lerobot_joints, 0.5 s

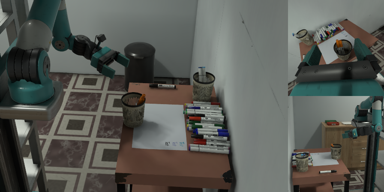R joints -89 61 116 75 26 93, 472 193 225, 86 -43 -27, -45 -89 0, 94. Torso joints 738. Camera 619 -1067 949, -3 83 -56, 100 5 2
{"j1.pos": -89.0, "j2.pos": 60.7, "j3.pos": 115.6, "j4.pos": 74.5, "j5.pos": 25.7, "j6.pos": 93.5, "grip.pos": 100, "t1.pos": 737.8}

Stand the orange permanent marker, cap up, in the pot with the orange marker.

{"done": true}
